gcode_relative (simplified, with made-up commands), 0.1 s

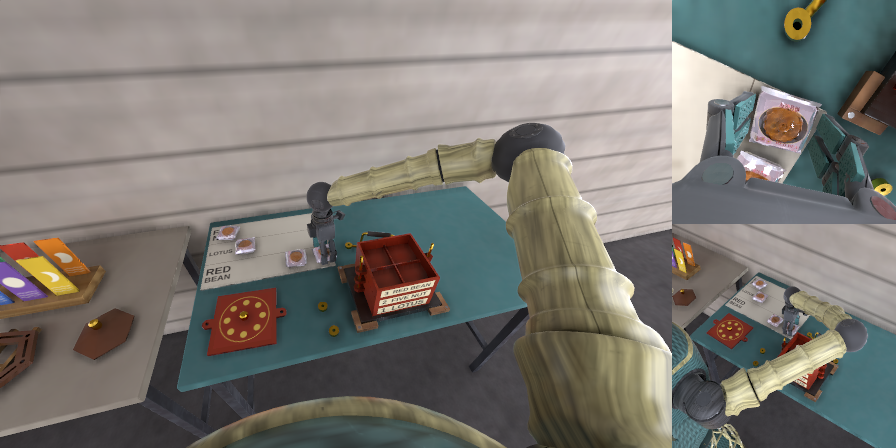R 739 -80 34, 0 0 -100, -98 -20 0, 78. Base. Head -10 41. Camera 133 -15 694, 74 -13 -66, -17 -98 0

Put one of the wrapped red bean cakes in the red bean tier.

G91 G1 X0.3 Y-0.2 Z0.2 A0.0 B0.0 C0.0 S49.5
